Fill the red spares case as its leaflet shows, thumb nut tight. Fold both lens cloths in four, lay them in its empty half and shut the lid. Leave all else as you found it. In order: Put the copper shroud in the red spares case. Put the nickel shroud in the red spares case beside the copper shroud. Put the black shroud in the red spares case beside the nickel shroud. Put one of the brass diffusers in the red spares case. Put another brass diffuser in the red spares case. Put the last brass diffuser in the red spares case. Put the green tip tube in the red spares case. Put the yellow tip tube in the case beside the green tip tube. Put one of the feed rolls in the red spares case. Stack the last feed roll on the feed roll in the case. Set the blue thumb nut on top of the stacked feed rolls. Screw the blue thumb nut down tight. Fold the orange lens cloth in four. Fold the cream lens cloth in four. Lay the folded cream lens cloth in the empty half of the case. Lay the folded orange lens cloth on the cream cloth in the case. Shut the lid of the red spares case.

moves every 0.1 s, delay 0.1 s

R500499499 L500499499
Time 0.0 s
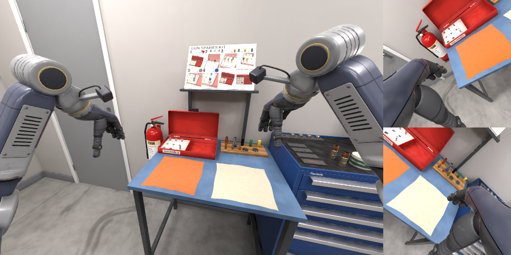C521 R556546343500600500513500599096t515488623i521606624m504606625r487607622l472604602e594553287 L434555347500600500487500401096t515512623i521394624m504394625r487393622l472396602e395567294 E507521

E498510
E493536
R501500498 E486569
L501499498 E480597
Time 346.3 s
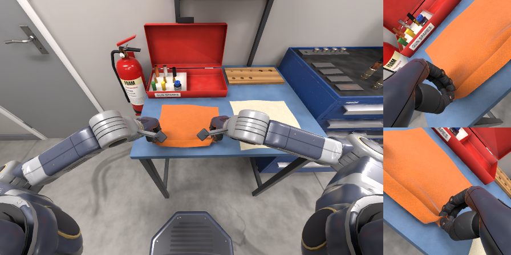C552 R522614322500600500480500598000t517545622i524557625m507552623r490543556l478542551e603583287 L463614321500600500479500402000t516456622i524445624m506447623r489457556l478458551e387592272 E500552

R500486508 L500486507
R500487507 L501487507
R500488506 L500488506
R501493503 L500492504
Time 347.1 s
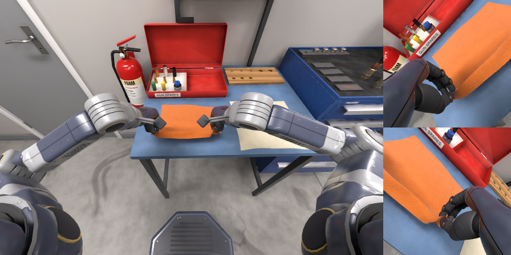C552 R522608326500600500479500598000t517545622i524557625m507552623r490543556l478542551e602579289 L463608324500600500479500402000t516456622i524445624m506447623r489457556l478458551e388588277 E500552

L500499500
R501497503500501500500 L501495504
R502494507500503500500 L502491509e502490509
R502492509500504500500 L502489512
R502492509500505500500 L502489513
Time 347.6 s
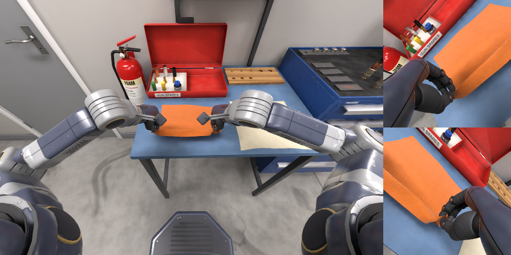C552 R522607328500600500481500598000t517545622i524557625m507552623r490543556l478542551e602579290 L463606327500600500480500402000t516456622i524445624m506447623r489457556l478458551e389586279 E500552

R502492508500505500500 L502489512
R502492509500504500500 L502489512500500500500
R501493510500502500500 L502491513
R501494511 L502493514
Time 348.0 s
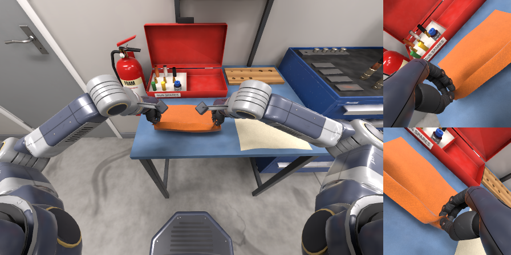C552 R523603332500600500488500599000t517545622i524557625m507552623r490543556l478542551e600577292 L464602333500600500480500402000t516456622i524445624m506447623r489457556l478458551e391583283 E500552

R501495512 L501494514
R501495512 L501495514
R501495511 L501494514
R502496511 L501495514
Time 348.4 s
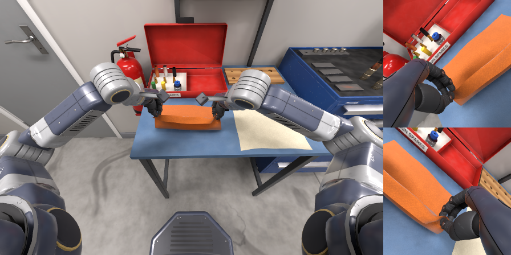C552 R523601338500600499489501599000t517545622i524557625m507552623r490543556l478542551e599575294 L465599340500600500479500402000t516456622i524445624m506447623r489457556l478458551e393580287 E500552

R502499512 L502499514e504495506
R502502513 L502503515
R501504513e500499501 L502504515
R501505513 L501505515
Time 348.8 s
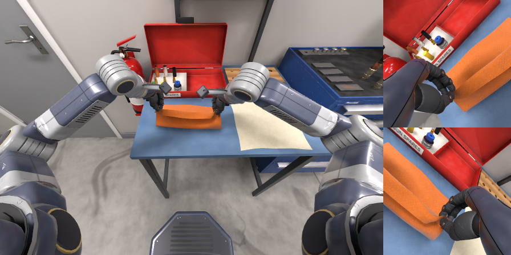C552 R524601343500600499489501599000t517545622i524557625m507552623r490543556l478542551e598575294 L465599346500600500479500402000t516456622i524445624m506447623r489457556l478458551e394579289 E500552

R501504513 L501505516
R501504512 L501505515
R501507511 L502507514
R502509511 L501510513
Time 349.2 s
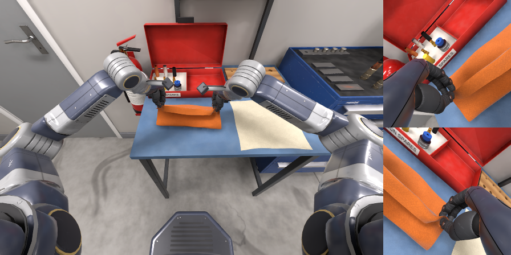C552 R524603349500600499488501599000t517545622i524557625m507552623r490543556l478542551e598575295 L466601353500600500479500402000t516456622i524445624m506447623r489457556l478458551e397579291 E500552

R502510510 L501512512
R501510510 L501512512
R501511510 L501511512e504501503
R501511510 L501511512500500500500
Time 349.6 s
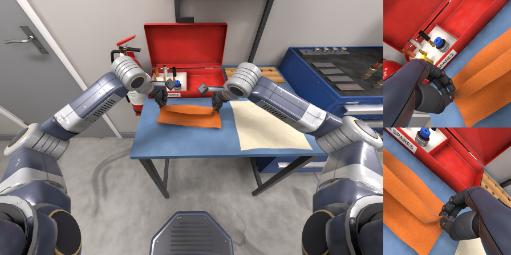C552 R525608355500600499488501599000t517545622i524557625m507552623r490543556l478542551e597578295 L466606360500600500480500402000t516456622i524445624m506448623r489457556l478458551e399581292 E500552

R501510508 L501511510
R501509506 L501511508
R501509506 L501511507
R500509505e498501501 L501510506
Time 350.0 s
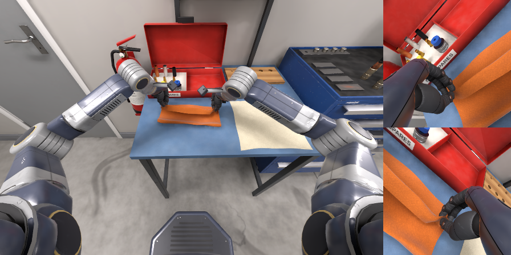C552 R525612358500600499489501599000t517545622i524557625m507552623r490543556l478542551e596579295 L467611364500600499479499402000t516456622i524445624m506448623r489457556l478458551e401582293 E500552

R500505503 L500506503
hold
hold
hold
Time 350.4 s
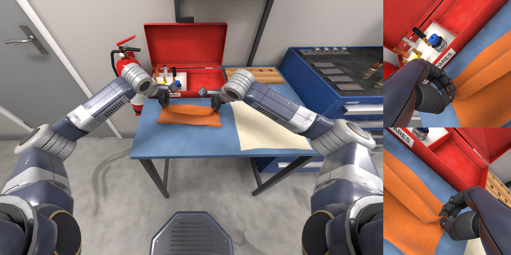C552 R525615360500600499489501599000t517545622i524557625m507552623r490543556l478542551e596580295 L467614366500600500479500402000t516456622i524445624m506448623r489457556l478458551e401584293 E500552

R500502500 L500503500
R500505502 L501506501
R500505503 L501507502
R500504503 L500506501
